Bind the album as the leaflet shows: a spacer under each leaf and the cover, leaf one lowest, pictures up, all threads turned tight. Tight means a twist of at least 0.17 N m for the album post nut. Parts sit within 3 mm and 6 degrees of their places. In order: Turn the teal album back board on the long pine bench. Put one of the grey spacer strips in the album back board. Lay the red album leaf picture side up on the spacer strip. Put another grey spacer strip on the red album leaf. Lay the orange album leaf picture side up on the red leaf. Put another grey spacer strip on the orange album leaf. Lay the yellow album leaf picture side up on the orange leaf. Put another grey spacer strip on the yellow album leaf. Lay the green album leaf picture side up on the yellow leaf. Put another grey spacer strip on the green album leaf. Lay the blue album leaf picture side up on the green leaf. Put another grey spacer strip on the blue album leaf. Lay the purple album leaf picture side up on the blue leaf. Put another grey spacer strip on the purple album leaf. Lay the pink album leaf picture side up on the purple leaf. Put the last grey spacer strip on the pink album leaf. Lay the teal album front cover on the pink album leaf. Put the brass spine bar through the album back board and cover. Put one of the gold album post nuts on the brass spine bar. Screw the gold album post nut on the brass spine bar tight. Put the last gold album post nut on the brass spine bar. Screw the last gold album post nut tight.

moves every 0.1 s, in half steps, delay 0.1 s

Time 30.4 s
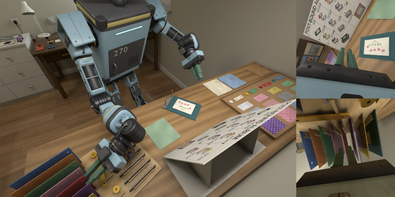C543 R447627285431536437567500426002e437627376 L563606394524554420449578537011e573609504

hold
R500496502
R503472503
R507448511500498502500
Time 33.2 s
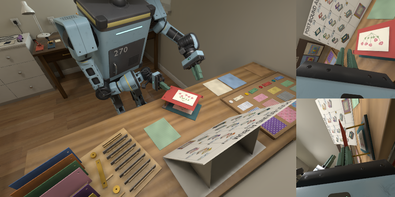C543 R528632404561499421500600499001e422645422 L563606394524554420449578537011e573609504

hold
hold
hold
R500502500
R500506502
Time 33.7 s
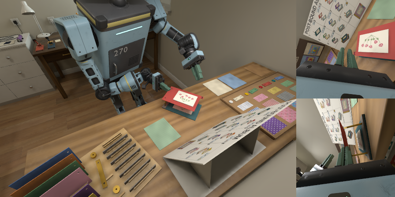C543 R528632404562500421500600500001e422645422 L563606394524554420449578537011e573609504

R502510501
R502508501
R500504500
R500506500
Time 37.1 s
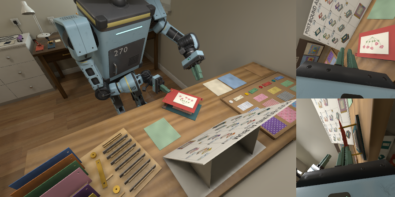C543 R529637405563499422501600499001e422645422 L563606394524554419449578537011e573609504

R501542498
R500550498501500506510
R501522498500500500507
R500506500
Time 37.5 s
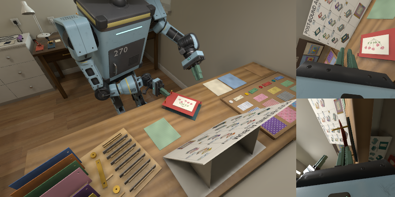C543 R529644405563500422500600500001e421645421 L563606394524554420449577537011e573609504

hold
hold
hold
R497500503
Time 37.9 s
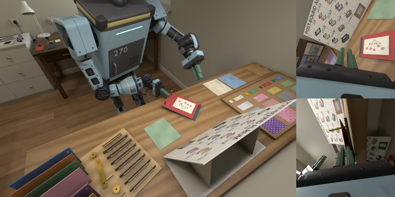C543 R529644405563500422500600500007e421645421 L563606394524554420449578537011e573609504

R473500515
R450496523502498501500
R447486493511486510500
R455474454519474518500e421498440
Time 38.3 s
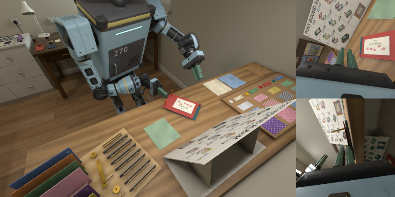C543 R522644407564502423499600502007e411645420 L563606394524554419449578537011e573609504

R467468428521470519500e430490421
R479470419521470517509e442486428
R482474414520472515500e453478415
R477480409521476517500e462464386
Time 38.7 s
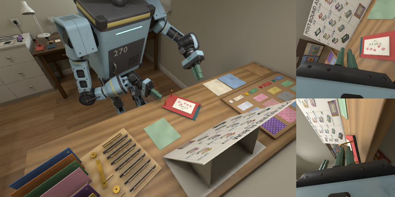C543 R515637391578523441483597516016e398642403 L563606394524554419449578537011e573609504

R471484404521480519500e467448370
R463490398525486525500e465434373
R453496397526494530500e466424385
R441500399525502535500
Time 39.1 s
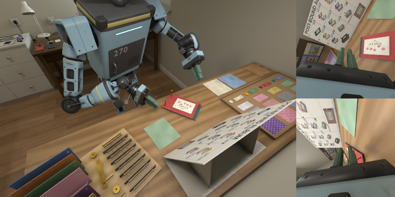C543 R507634369579544457465589528016e390628375 L563606394524554420449578537011e573609504

R430504402527508541500
R419506409529512548500
R410504416532516552500
R402500422533520556500
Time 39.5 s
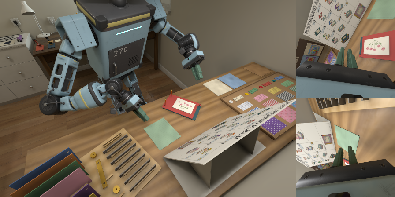C543 R491635348556575465442566548016e385611359 L563606394524554420449578537011e573609504

R397494427535520557500
R394490434538518558500
R406500448537516555500
R431518464530512544500e520464474
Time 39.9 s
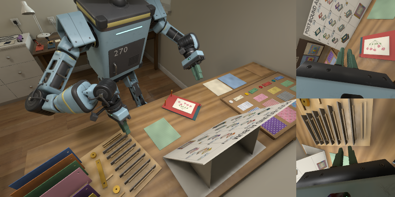C543 R468633332515597484431523569016e387600351 L563606394524554420449578537011e573609504

R458526480522506529500e513470480
R482516492510504514500e508486492
R496506501
hold
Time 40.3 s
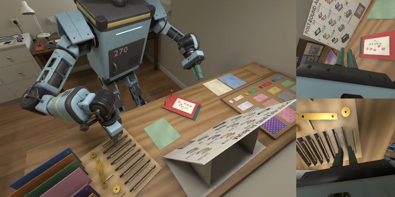C543 R460637328497600496433501574016e388596349 L563606394524554419449578537011e573609504

hold
hold
hold
R502502500
hold
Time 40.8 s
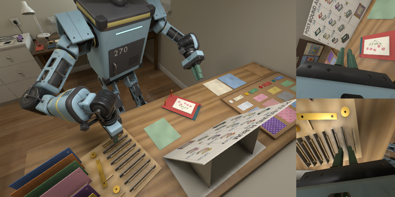C543 R461637328497600496433501574016e388596349 L563606394524554420449578537011e573609504

hold
hold
R500514498
R500528498500498502500
R498534500
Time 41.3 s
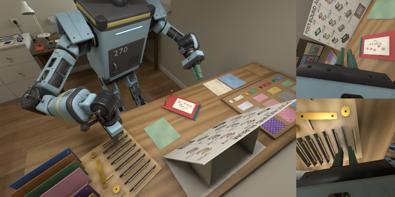C543 R461639328497600496432501574016e389597349 L563606394524554420449578537011e573609504

R498532500
R498522500
R500510500500500500484
hold
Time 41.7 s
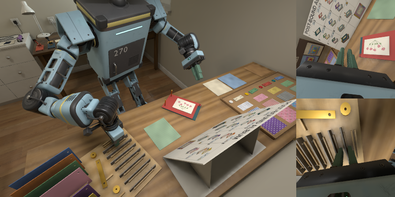C543 R460645328496600496432500573015e388598350 L563606394524554420449578537011e573609504

hold
R500502498500500498500
R500496500
R502474501500500498500
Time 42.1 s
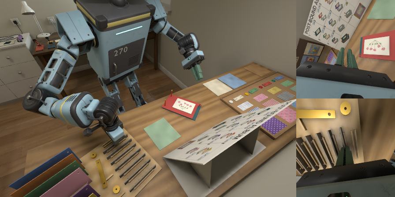C543 R460645328497600496432500573003e388598350 L563606394524554420449578537011e573609504

R512452507495498495500
R546454525478494479500
R582472547461490462500
R601488563457488453500
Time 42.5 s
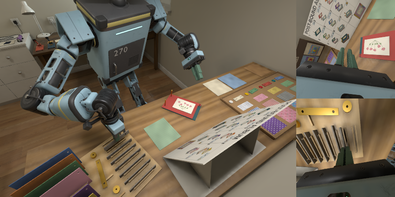C543 R467637332508598485431517570003e388598350 L563606394524554420449578537011e573609504

R606496568458486449500
R605498572460486448500
R603494579464486447500
R596488585468484446500
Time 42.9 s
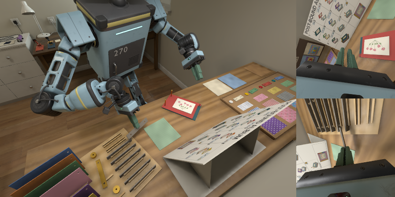C543 R491635347545579459440561551003e392611357 L563606394524554420449578537011e573609504

R589484591470486448500
R581480597471488450500
R573476601471490452500
R564480603473492457500
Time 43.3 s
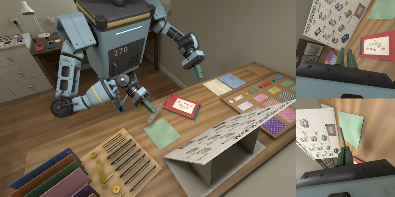C543 R510631368575545450466589529003e400627371 L563606394524554420449578537011e573609504

R558486605472496464500e545560579
R552494604474500470500e550552580
R546502598477502473500e545542579
R531516571480500478500
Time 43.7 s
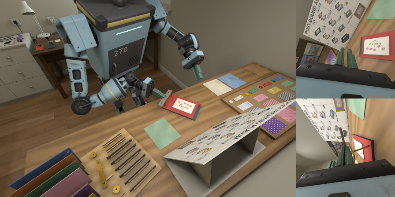C543 R522629391583514446490599510003e410639389 L563606394524554420449578537011e573609504

R517526541483500484500
R506520517
R501510504
R500502498500500500500
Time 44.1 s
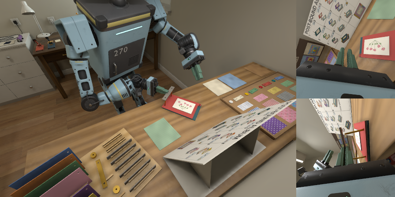C543 R526632400584500446500600500003e411640394 L563606394524554420449578537011e573609504

R500502498
hold
hold
hold
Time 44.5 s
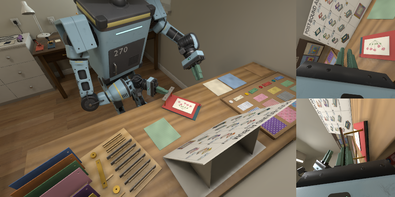C543 R526633400584500446500600500003e411640394 L563606394524554420449578537011e573609504

hold
R500498500
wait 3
R500500498
R500502498
R500504498
R500508500
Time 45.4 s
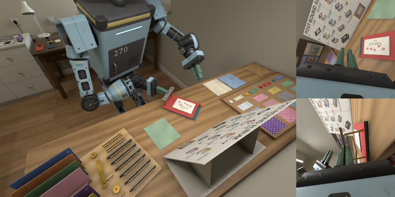C543 R525633399584500445500600500003e411640393 L563606394524554420449578537011e573609504

R500510500
R500510500
R500514500
R500500500500500502500
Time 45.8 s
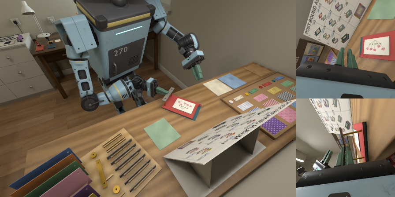C543 R526634399584499445501600499003e411640394 L563606394524554419449578537011e573609504

hold
hold
hold
hold
hold
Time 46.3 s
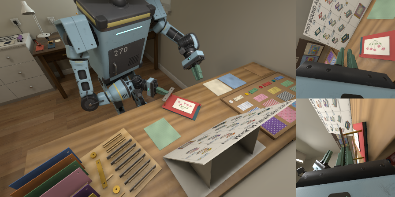C543 R526634399584500445500600500003e411640394 L563606394524554420449578537011e573609504

R500498500
hold
R500498500
R502498500
R502502500
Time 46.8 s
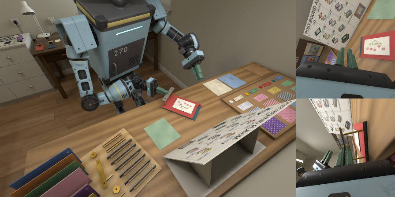C543 R526633399584500445500600500003e411640394 L563606394524554420449578537011e573609504

R500506500
R500508500
R500510500
R500510500
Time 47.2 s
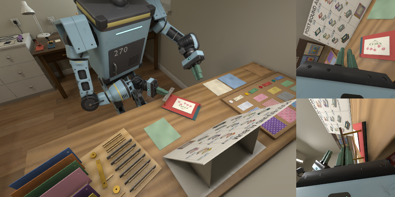C543 R526635399584500445500600499003e411641394 L563606394524554420449578537011e573609504

R500510500
hold
R500504500
hold
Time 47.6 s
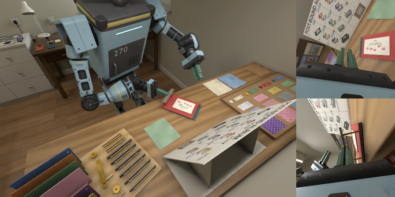C543 R526636399584500445500600499003e411641394 L563606394524554420449578537011e573609504

hold
hold
R500512500
R500526500
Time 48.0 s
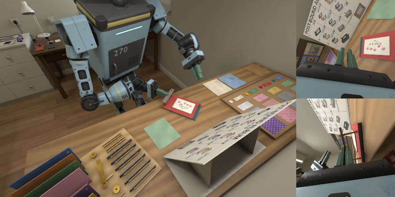C543 R526638399584500445500600500003e410641394 L563606394524554420449578537011e573609504

R500532500
R500530500500500500510
R498518500502500500507
hold
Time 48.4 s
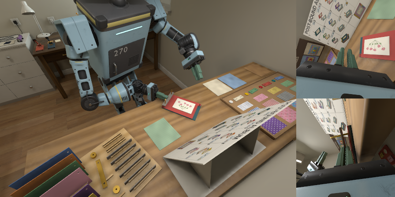C543 R526643399584500446500600500012e410641395 L563606394524554420449578537011e573609504

hold
R497500503
R473500515
R448496524501504498500e465500507
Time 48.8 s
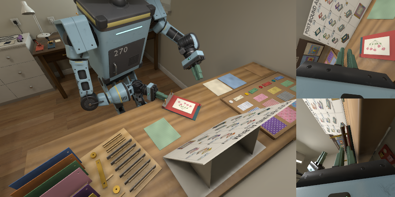C543 R523643401584500446500600500010e408641396 L563606394524554420449578537011e573609504

R435476496511520487500
R433458455520536474500
R437450423527546468500
R440450404531550467506e492504518
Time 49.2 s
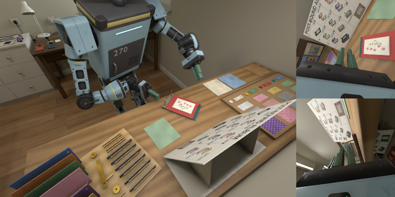C543 R509636393569496427518598512010e401642401 L563606394524554419449578537011e573609504

R438452396530552465500e503504514
R436456395530552463500e510506514
R432464396527554460500e515506517
R428468397523558459500e522506515
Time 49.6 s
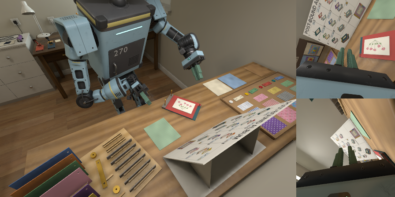C543 R494627370535501406550585519016e402643403 L563606394524554420449578537011e573609504

R422474398520558458500e528504511
R421480401516558459500e530504505
R419484403512558458500e532502498
R418488405509556454500e535500499
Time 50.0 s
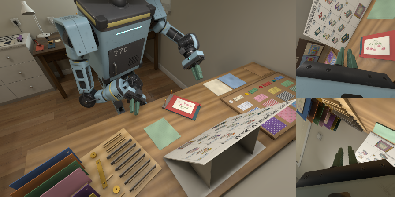C543 R477622348493508401578562500016e408643404 L563606394524554420449578537011e573609504

R416492406505556453500e543502514
R416494408501556454500
R417496410497556455500e552496493
R417498410492556454500e562492490
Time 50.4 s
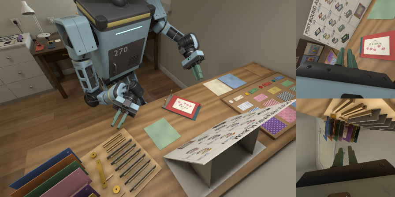C543 R458621328457518411587533464016e417643405 L563606394524554420449578537011e573609504

R416504412492556454500
R419508420495552456500
R431512433497542464500
R448514449499532471500
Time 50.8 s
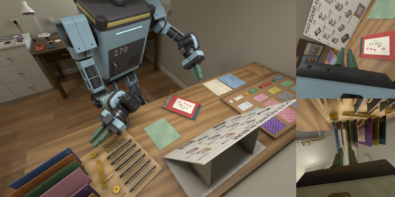C543 R440623312434531432573505432016e428640397 L563606394524554420449578537011e573609504

R470510473500518484500
hold
R500500498
hold
hold
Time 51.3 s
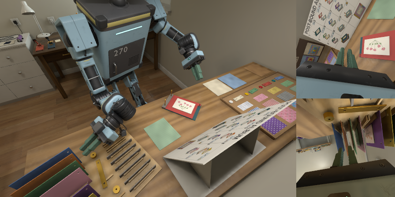C543 R436624308431536437567500426016e430638395 L563606394524554420449578537011e573609504

hold
R489506488
R478512477
R472514472
R475514475
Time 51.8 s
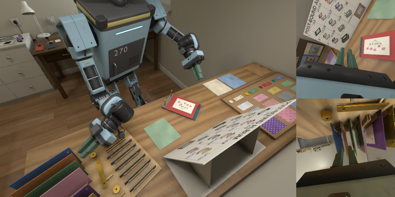C543 R433626305431536437567500426016e428638393 L563606394524554420449578537011e573609504

R481510484
R492504492500500500484
hold
R500500500
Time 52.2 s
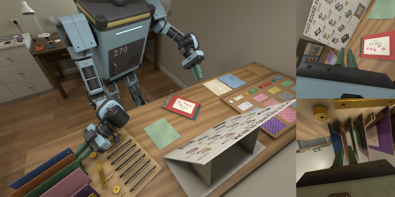C543 R430627301431536437567500426005e426638392 L563606394524554420449578537011e573609504

hold
R500496500
R502474501
R506450509500498498500e506494484
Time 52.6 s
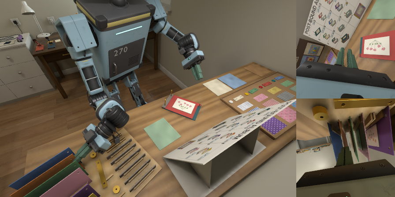C543 R430626302431536437567500426001e427638392 L563606394524554420449578537011e573609504

R524444537503494495500e528498511
R540450568504488491500e554504550
R554460591504482491500e563508583
R561474600505476495500e543510588
